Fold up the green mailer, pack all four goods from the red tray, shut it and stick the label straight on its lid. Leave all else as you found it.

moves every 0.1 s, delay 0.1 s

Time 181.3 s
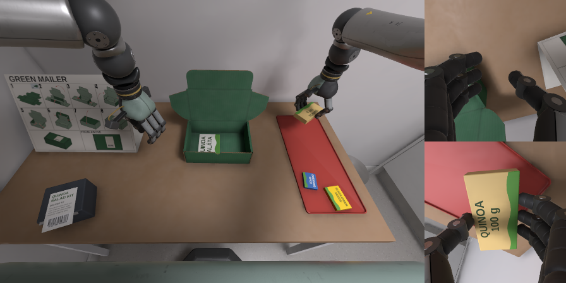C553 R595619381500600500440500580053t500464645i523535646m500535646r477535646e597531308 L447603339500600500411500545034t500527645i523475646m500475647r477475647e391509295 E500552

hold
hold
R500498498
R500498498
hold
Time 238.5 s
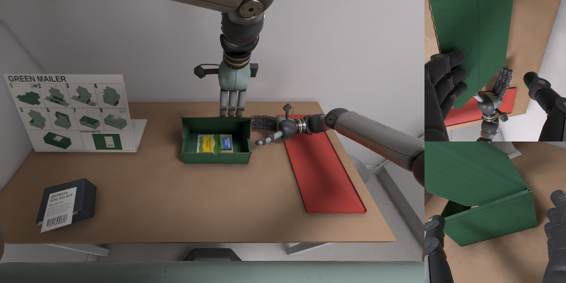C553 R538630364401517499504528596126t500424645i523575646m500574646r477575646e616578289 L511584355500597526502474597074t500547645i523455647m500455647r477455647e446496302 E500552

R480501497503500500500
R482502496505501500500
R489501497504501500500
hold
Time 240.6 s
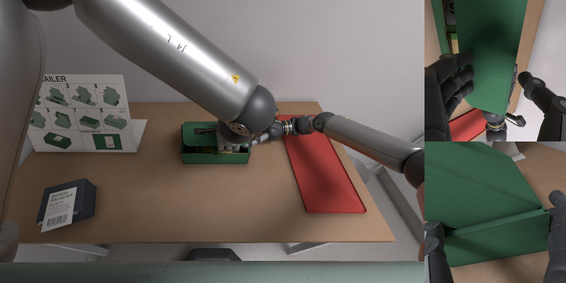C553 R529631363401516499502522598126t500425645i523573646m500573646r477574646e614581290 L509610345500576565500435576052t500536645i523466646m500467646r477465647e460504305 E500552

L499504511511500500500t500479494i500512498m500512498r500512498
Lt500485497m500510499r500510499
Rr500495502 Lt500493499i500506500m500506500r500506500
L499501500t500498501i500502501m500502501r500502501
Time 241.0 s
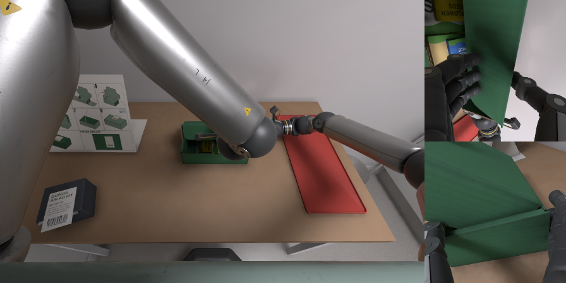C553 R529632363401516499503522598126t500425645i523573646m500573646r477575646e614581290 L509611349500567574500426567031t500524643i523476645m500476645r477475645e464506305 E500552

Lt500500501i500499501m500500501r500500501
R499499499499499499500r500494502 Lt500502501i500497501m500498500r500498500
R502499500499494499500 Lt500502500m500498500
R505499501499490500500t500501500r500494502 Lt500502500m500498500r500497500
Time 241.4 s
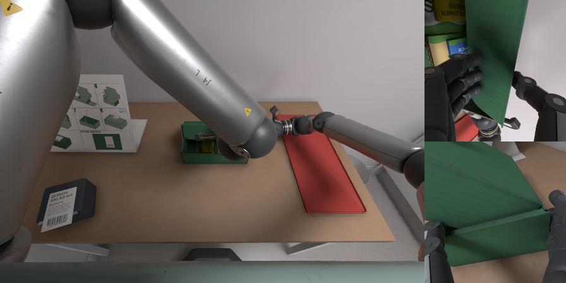C553 R529632363402517497501522598126t500425645i523573646m500573646r477574646e613579293 L509611349500567574500426567034t500527644i523475646m500475646r477475646e464506305 E500552

R506499502499488500500
R506498501499488500500 Lt500501500
R504498500499493499500t500500499
Lt500501500
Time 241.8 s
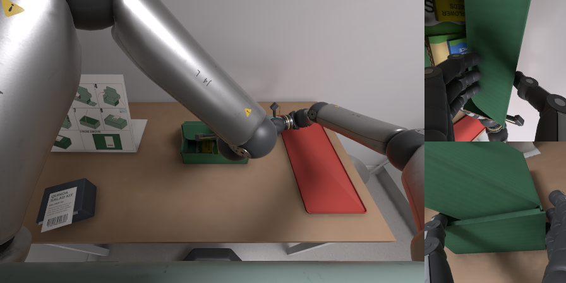C553 R532631364403517481485523596126t500426645i523573646m500573646r477571647e604574302 L510611348500567574500426567037t500529644i523474646m500474646r477473646e465506305 E500552

R500499498500499500500t500499500 Li500499500
Rr500498501
Rt500499500
L499500500
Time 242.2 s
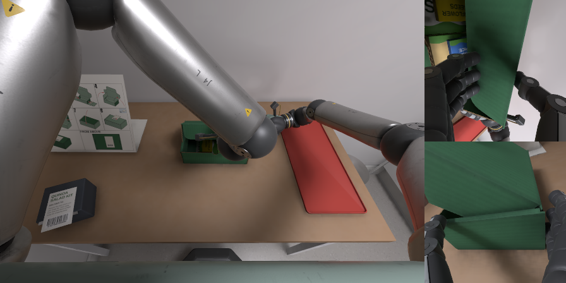C553 R532631364404517479484523596126t500425645i523573646m500573646r477572647e603574303 L510611349500567574500426567039t500530644i523473646m500473646r477473646e465506305 E500552

L499505498t500501500m500499500
Rr500498500 L499510495t500501501i500499501m500498501r500499501
L499513494500500500500i500498501
L499513494i500499500r500499500
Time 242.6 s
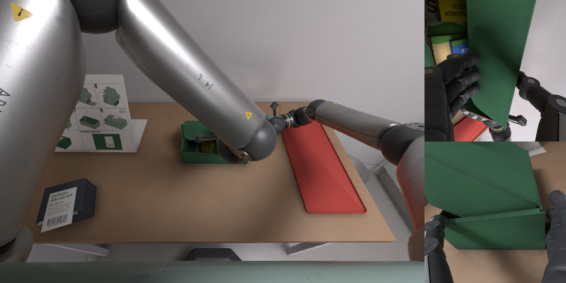C553 R532631364404517480484523596126t500425645i523573646m500573646r477572647e603574303 L510614347501567574500426567042t500532645i523472647m500472646r477472646e467508305 E500552

L499513494499500500500m500499500r500499500e507507501
Rr500499501 L499513494498500500500e504507502
L499513494498500500500t500497500e501512506
L499513495498500500500e498514508
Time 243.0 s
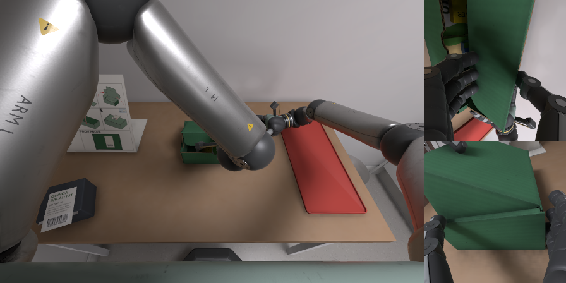C553 R532631364404517479484523596126t500425645i523573646m500573646r477573647e603574303 L510619345501568573500427568045t500533645i523471647m500470647r477470647e469511306 E500552

L499509497t500496499i500502500m500502500r500502500e498510506
Lt500493498i500504499m500504499r500504499e499505503
Rr500499500
Lt500494499
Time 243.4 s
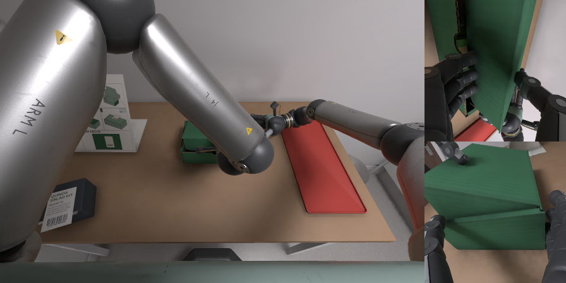C553 R532631364404517480484523596126t500425645i523573646m500573646r477572647e603574303 L510622344501569572500428569044t500532645i523471647m500471646r477470647e468513308 E500552

hold
L499500498499500500500t500496500i500502500m500502500r500502500
L499501495493500500500t500499500i500501500m500501500r500501500
L499501491487500500500t500501500i500499500m500499500r500499500
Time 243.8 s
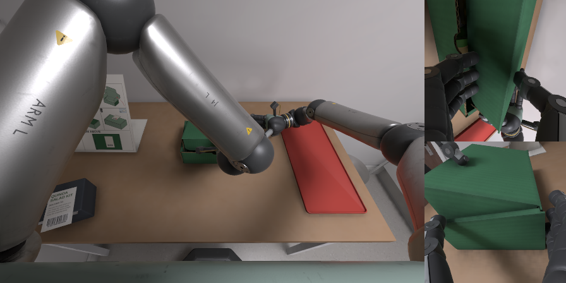C553 R532631364404517479484523596126t500425645i523573646m500573646r477572647e603574303 L510622344501570571500429570043t500532645i523472646m500472646r477471646e466513308 E500552

Rr500500501 L498501488484500500500
Rr500501500 L499501487483500500500t500499499i500498500m500498500r500498500
L499501488483500500500i500498500m500498500r500498500
L500502490483500500500t500500499i500496500m500496500r500496500
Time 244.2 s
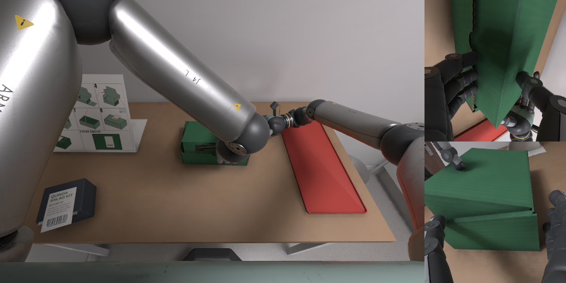C553 R532631364404517479484523596126t500425645i523573646m500573646r477573647e604574302 L510623339500585553500447585048t500536645i523470646m500470646r477470646e455512311 E500552

L499503492483500500500t500501500i500496500m500496500r500496500
L499503494483500500500
L499504496483500500500
L499505497484500500500
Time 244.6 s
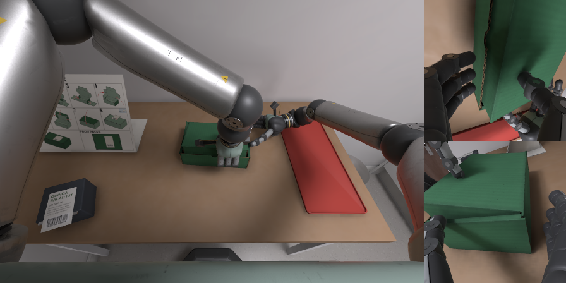C553 R532631364404517479484523596126t500425645i523573646m500573646r477573647e604574302 L510624335500595530500470595055t500539645i523467646m500466646r477466646e448514313 E500552

L499504498484500500500e493509505
L499505498485500500500t500497499e497509504
L499506499488500499500e499510504
L499507499493500500500t500496499
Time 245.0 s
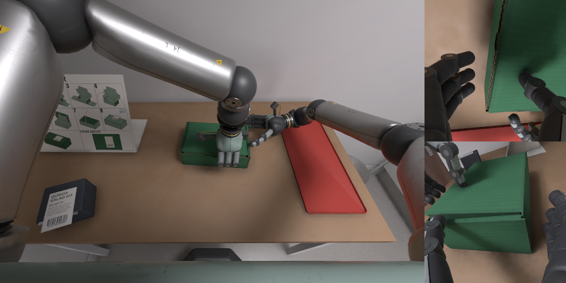C553 R532631364404517479484523596126t500425645i523573646m500573646r477573647e604574302 L510626334500600508500492600055t500539645i523466646m500466646r477466646e446518315 E500552

L499505499497500500500
Lt500497500
hold
Lt500497501
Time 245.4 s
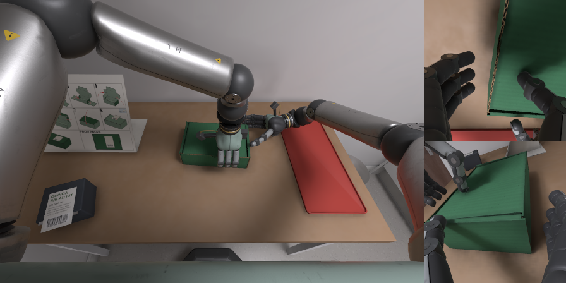C553 R532631364404517480484523596126t500425645i523573646m500573646r477573647e604574302 L510628335500600504501496600054t500538644i523466646m500466646r477466646e446519316 E500552

R501499499t500499500i500501500r500501500 L499499498
R509498500499502500500 L499490498
R519497501498505500500t500499500i500501500m500501500 L497480499i500501500m500501500r500501500
R528497499498506499500i500501500 L488475499t500496500i500505500m500505500r500505500
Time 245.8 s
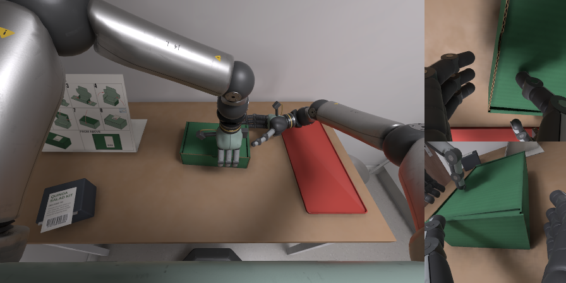C553 R536631364403516482487525596126t500424645i523574646m500574646r477574647e606574300 L509624334500600504501496600052t500535645i523466646m500466646r477466646e445516314 E500552

R532497497498507499500t500502500i500497500m500497500r500498500 L477475497t500494500i500508500m500508500r500508500
R528493495499507497500t500505500i500494500m500494500r500495500 L464479496t500491500i500506500m500510500r500510500
R523490493501506493500t500505500i500494500 L453482496t500495500i500505500m500504500r500505500
R515485492503502489500t500504500i500495500m500495500r500496500 L449483496t500495500i500504500m500504500r500504500e455486488
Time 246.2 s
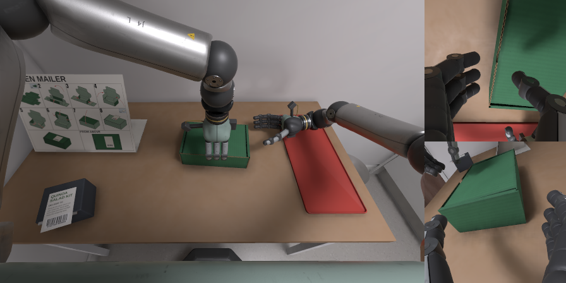C553 R549629363403522492498526597122t500428645i523568646m500569646r477570647e616571293 L495615333501600504501496600036t500529645i523474646m500475646r477475646e430510312 E500552

R509483490505500485500t500504500i500495500m500495500r500496500 L448483496i500501500m500501500r500501500e456486484
R505481489506499484500t500504500i500494500m500495500r500496500 L448482495t500491497i500504499m500504499r500504499
R505481488506499484500i500495500m500495500r500496500 L448482495t500498500i500502500m500501500r500501500
R505481488506498484500t500503499i500495500m500495500r500497499e511469491 L449482495t500494499i500503500m500502500r500503500
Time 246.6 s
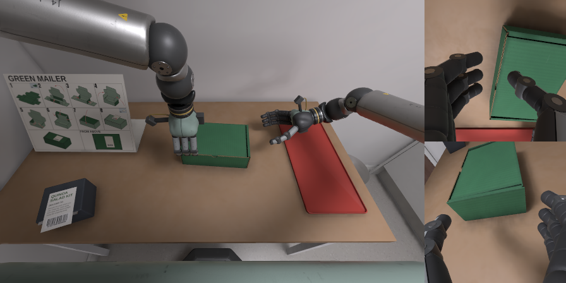C553 R553622359410543494503518598112t500433645i523562647m500562647r477565647e624559286 L473607332501600504501496600028t500523644i523477646m500477646r477477646e409505303 E500552

R505482488506498484500t500503499i500495500m500495500r500497499 L449483495t500502501i500500501m500499501r500500501
R505481489506499484500t500504500i500495500m500495500r500496500 L448484495m500500501
R505482489506499484500t500504500i500495500m500495500r500495500 L452485496e466497473
R505481489507498483500t500504500i500495500m500495500r500495500 L470490497e482497483
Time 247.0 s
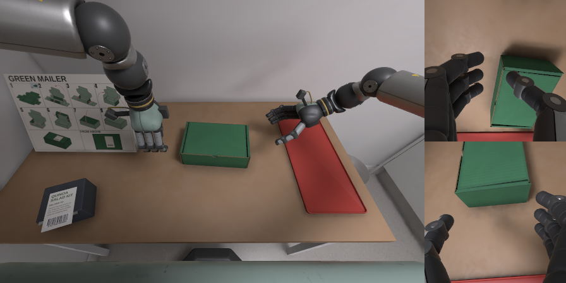C553 R556615355423564498504508600102t500437645i523556646m500556646r477560647e629548281 L452601330501600504501496600029t500524645i523477647m500477647r477477647e391503292 E500552

R504481488506498483500t500504500i500494500m500495500r500495500 L490496498
R505482488506499484500t500504500i500494500m500495500r500495500
R505484490505499485500t500504500i500494500m500495500r500495500
R503489493503499491500t500505500i500494500m500495500r500495500 L500499499
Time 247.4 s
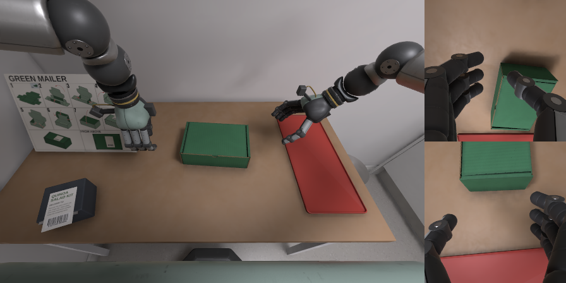C553 R558608350440580504504498600092t500441645i523549646m500551646r477554647e631541277 L450600330501600504501496600030t500525645i523477647m500477647r477477647e389503290 E500552

Rt500505500i500494500m500494500r500495500
Rt500505500i500495500m500495500r500495500
Rt500505500i500495500m500495500r500495500
Rt500505500i500495500m500495500r500495500
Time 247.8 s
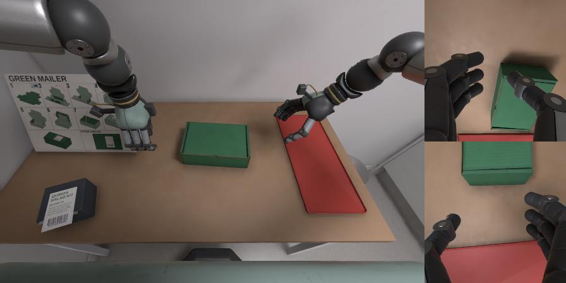C553 R559607350442582504503497600081t500446645i523543646m500545646r477548646e631540277 L450600330501600504501496600030t500525645i523477647m500477647r477477647e389503290 E500552

Rt500505500i500495500m500495500r500495500
Rt500506500i500495500m500495500r500495500
Rt500506500i500495500m500495500r500495500
Rt500505500i500495500m500495500r500495500
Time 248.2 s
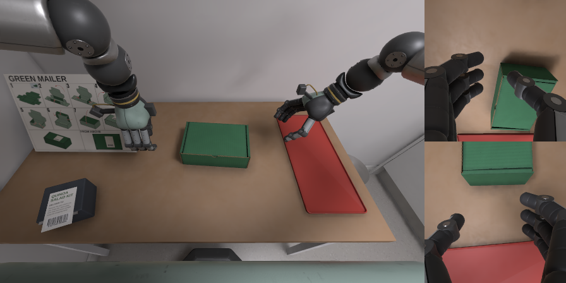C553 R559607350442582504503498600069t500452645i523537646m500539646r477542646e631540277 L450600330501600504501496600030t500525645i523477647m500477647r477477647e389503290 E500552

Rt500505500i500495500m500495500r500495500
Rt500505500i500495500m500495500r500495500 B498499500
Rt500505500i500495500m500495500r500495500 B492495500
Rt500505500i500495500m500495500r500495500 B482489500
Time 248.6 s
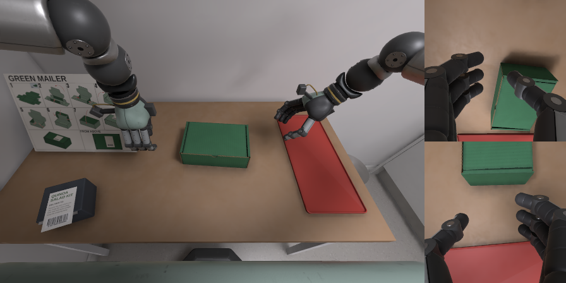C553 R559607349443582503503498600058t500457645i523532646m500533646r477537647e631540276 L450600330501600503501497600030t500525645i523477647m500477647r477477647e390503289 E500552

Rt500505500i500495500m500495500r500495500 B472483500
R503498495501500500500t500505500i500495500m500495500r500495500 B463477500
R502498497t500505500i500495500m500495500r500495500 B456472500
Rt500505500i500495500m500495500r500495500 B451469501
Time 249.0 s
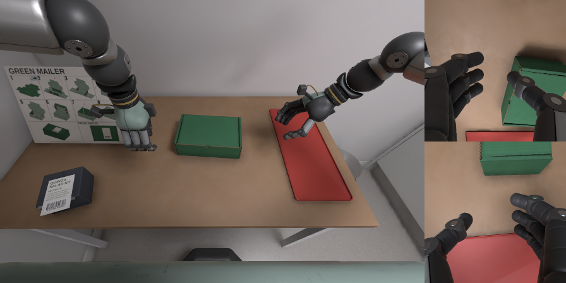C553 R559607349443582504503497600047t500462645i523526646m500528646r477531647e631540276 L450600330501600504501496600030t500525645i523477647m500477647r477477647e390503289 E500552

Rt500505500i500495500m500495500r500495500 B447467501
Rt500505500i500495500m500495500r500495500 B444466500
Rt500505500i500495500m500495500r500495500 B443465500
Rt500505500i500495500m500495500r500495500 B446467500
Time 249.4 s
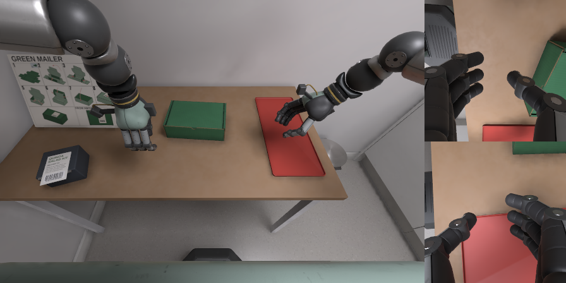C553 R559607350443582504503497600036t500468645i523520646m500522646r477525647e631540277 L450600330501600504501496600030t500525645i523477647m500477647r477477647e389503290 E500552

Rt500505500i500495500m500495500r500495500 B449468500
Rt500505500i500495500m500495500r500495500 B454471500
Rt500505500i500495500m500495500r500495500 B461476501
Rt500505500i500495500m500495500r500495500 B468480500
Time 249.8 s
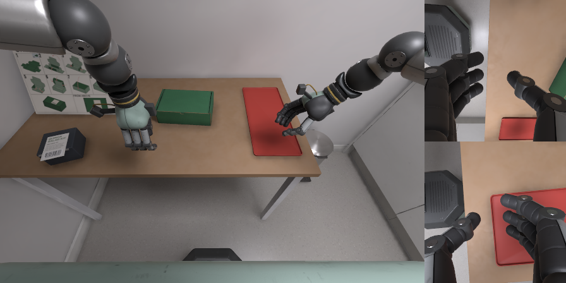C552 R558607350442582504503497600025t500473645i523514646m500516646r477520647e630540278 L449600331500600504501496600030t500525645i523477647m500477647r477477647e389503291 E500552

Rt500505500i500495500m500495500r500495500 B477486500
Rt500505500i500495500m500495500r500495500 B487492500
Rt500505500i500495500m500495500r500495500
Rt500505500i500495500m500495500r500495500
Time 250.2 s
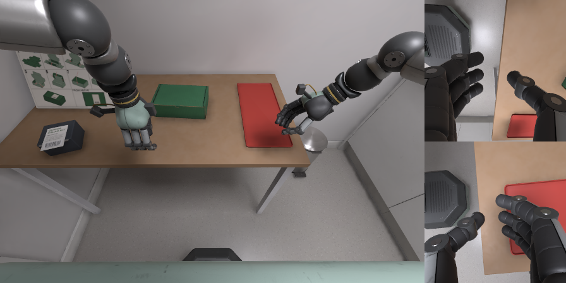C552 R558607351442582504503497600014t500478645i523509647m500510647r477514647e630540279 L449600331500600504501496600030t500525645i523477647m500477647r477477647e389503291 E500552

Rt500505500i500495500m500495500r500495500
Rt500505500i500497500m500495500r500495500
Rt500505500r500495500
Rt500505500r500495500
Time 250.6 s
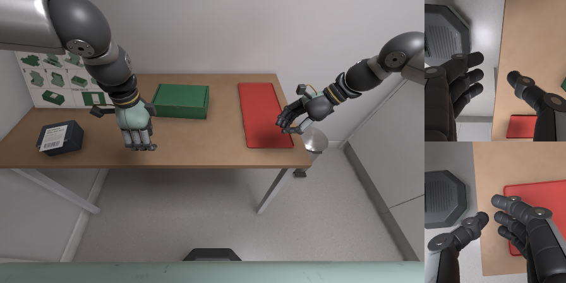C553 R559607350443582504503497600003t500484645i523504647m500505647r477508647e631540277 L450600330501600504501496600030t500525645i523477647m500477647r477477647e390503290 E500552

Rt500505500r500496500
Rt500505500
Rt500505500
Rt500505500
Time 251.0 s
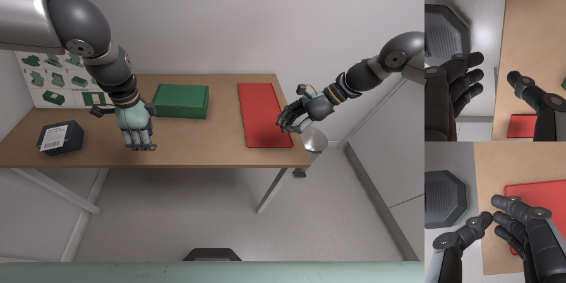C553 R559607350443582504503497600000t500489645i523504647m500505647r477504647e631540277 L450600330501600504501496600030t500525645i523477647m500477647r477477647e390503290 E500552

Lt500501501i500498500m500498500r500498500
Rt500504498i500498499m500497499r500498499 Lt500512504i500483503m500488503r500483503
Lt500528505i500455501m500471504r500458502
Lt500542501i500433488m500462501r500433488
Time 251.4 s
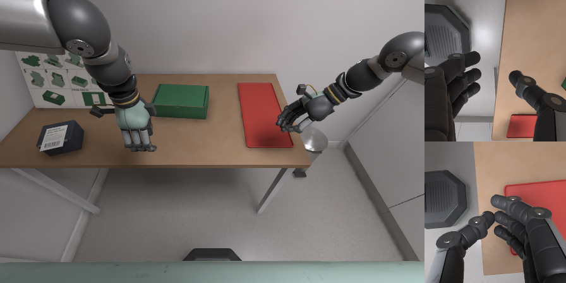C553 R559607350443582504503497600000t500491645i523503646m500505647r477503646e631540277 L450600330501600504501496600052t500535648i523459650m500465650r477460650e389503290 E500552

Lt500538498i500440480m500464497r500445484
Rt500503499 Lm500474495r500468486
Lt500514497i500484488m500486497r500487491
Lt500510497r500490492
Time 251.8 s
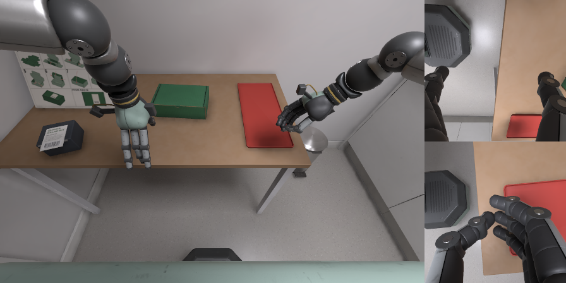C553 R559607350443582504503497600000t500491645i523503646m500505647r477503646e631540277 L450600330501600504501496600125t500571647i523400632m500428647r477405636e389503290 E500552

Lt500505498r500492493
Lr500494496
L501501499500500499500
L504503499500499497500
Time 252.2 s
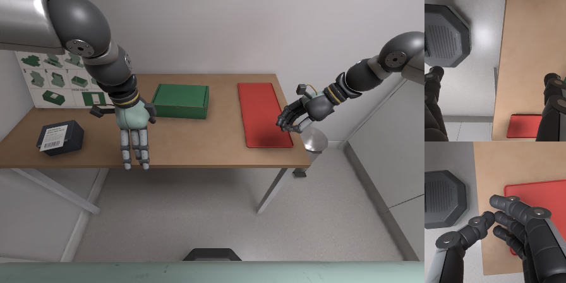C553 R559607350443582504503497600000t500491645i523503646m500505647r477503646e631540277 L450600330501600504501496600126t500575645i523398629m500426647r477397629e389503290 E500552

L507506499500498496500
L510509498499498494500
L514511498499497491500
L517513498498495489500
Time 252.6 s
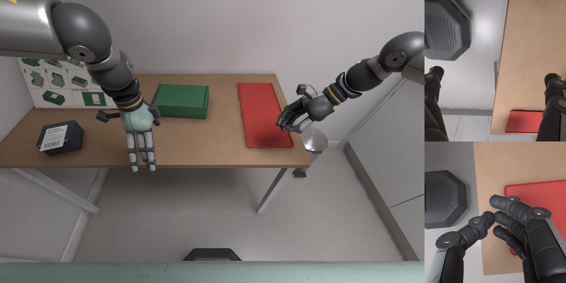C553 R559607350443582504503497600000t500491645i523503646m500505647r477503646e631540277 L455604330510599503497498600126t500575645i523398629m500426647r477397629e387507291 E500552

L520515498498494487500
L522515498498493485500
L524514498497492484500
L525514498496490482500
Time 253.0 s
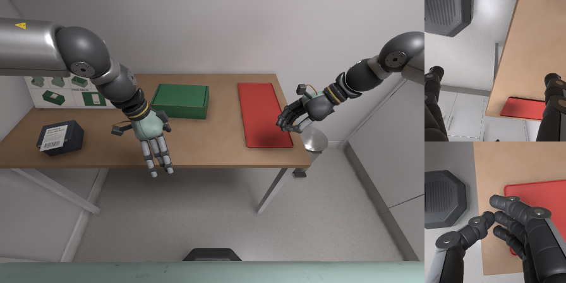C553 R559607350443582504503497600000t500491645i523503646m500505647r477503646e631540277 L465610330530595501486504599126t500576645i523398629m500426647r477397629e382517293 E500552

L525512499496487481500
L525510500496485480500
L524508502494483479500
L520506504493481478500
